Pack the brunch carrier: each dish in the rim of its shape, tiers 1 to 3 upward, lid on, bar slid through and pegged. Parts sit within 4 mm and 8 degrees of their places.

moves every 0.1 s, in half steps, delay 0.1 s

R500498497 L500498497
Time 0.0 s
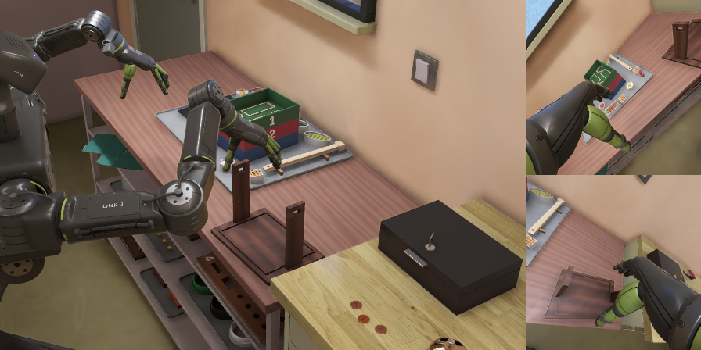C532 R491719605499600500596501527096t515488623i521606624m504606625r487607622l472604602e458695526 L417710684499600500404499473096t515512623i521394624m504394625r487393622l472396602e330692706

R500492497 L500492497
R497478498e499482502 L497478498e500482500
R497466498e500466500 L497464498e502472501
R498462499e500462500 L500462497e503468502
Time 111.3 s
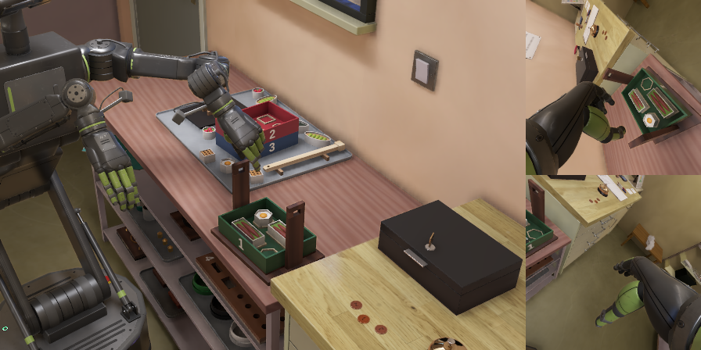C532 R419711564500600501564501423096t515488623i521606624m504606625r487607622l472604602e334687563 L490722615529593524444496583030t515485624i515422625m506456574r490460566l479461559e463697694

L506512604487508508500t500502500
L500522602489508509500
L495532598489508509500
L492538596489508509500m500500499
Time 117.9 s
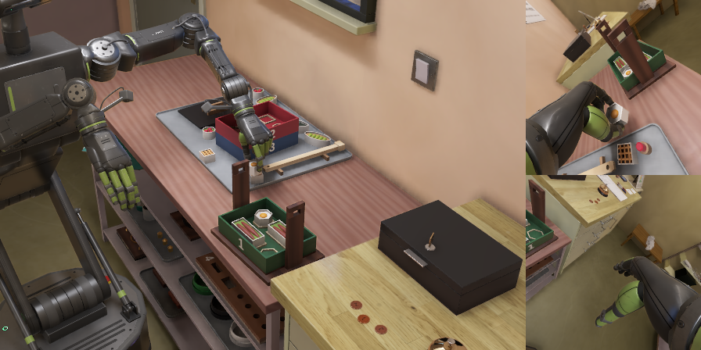C532 R420711564500600501564501423096t515488623i521606624m504606625r487607622l472604602e334687563 L494755661508599487447515584023t515480624i514428625m506455563r490457556l478458551e447692754

L543474407501482498500
L537472405500480500500e543534407
L529472402498480499500e537526401
L520478401500480497500e531522396
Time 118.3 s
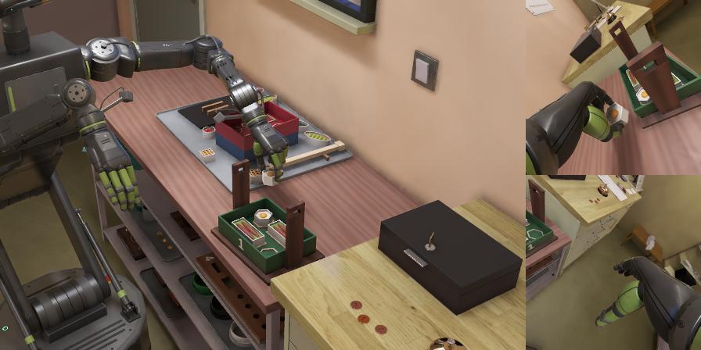C532 R419711564500600501564501423096t515488623i521606624m504606625r487607622l472604602e334687563 L505751640509599488436515575023t515480624i514428625m506455563r490457556l478458551e457702735

L511488399500478497500
L500500398500478497500t500486497
L491514400500478497500
L483524401501478498500
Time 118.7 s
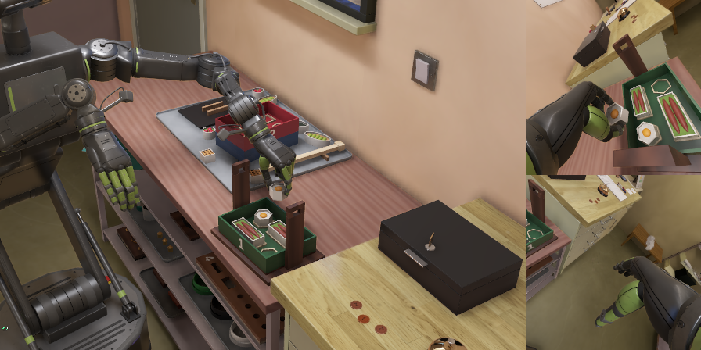C532 R419711564500600501564501423096t515488623i521606624m504606625r487607622l472604602e334687563 L508749618512599490425516564023t515480624i514428625m506455563r490457556l478458551e462707712

L476530401501478498500
L474532407500478497500
L474536417498480499500
L477536436498484499500
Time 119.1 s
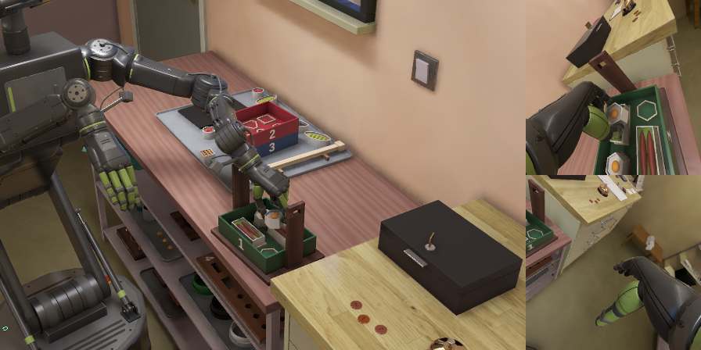C532 R419711564500600501564501423096t515488623i521606624m504606625r487607622l472604602e334687563 L505755596515599492415517550023t515480624i514428625m506455563r490457556l478458551e460712688

L485532457500490497500
L492522477501494498500
L496512492
L499504502
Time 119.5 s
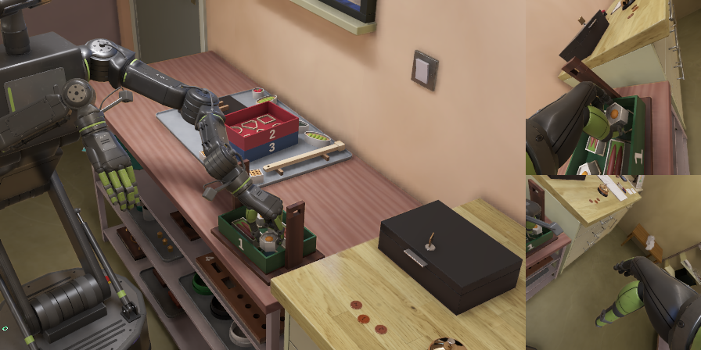C532 R419711564500600501564501423096t515488623i521606624m504606625r487607622l472604602e334687563 L502762585516599493411517543023t515480624i514428625m506455563r490457556l478458551e455715675

hold
L497498500
hold
hold
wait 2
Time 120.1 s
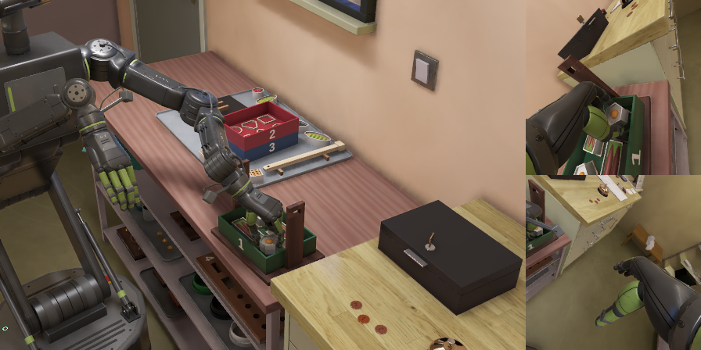C532 R419711564500600501564501423096t515488623i521606624m504606625r487607622l472604602e334687563 L502763585516599494411517543023t515480624i514428625m506455563r490457556l478458551e454716674

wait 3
L499502502
L498508503
L496516502499500502500
L497518500e496502495
L497516500
